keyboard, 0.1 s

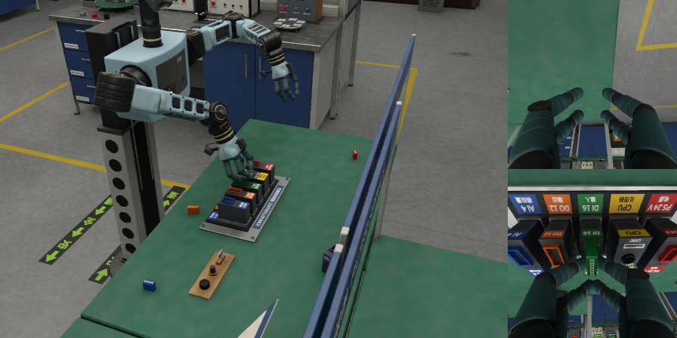R -32 829 1255, 42 90 -13, 35 -3 94, 7, tips 18 -12 129, 19 11 130, -19 6 129, -19 -4 129. L 137 779 1741, 36 91 -18, 45 0 89, 25, tips 19 21 131, 19 -20 131, -19 -21 131, -19 20 131. Base. Camera 939, 0 54 84, 100 1 0

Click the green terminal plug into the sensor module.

R> z4 thumb 0 -2 0 index 0 3 0 middle 0 2 0 ring 0 -3 0
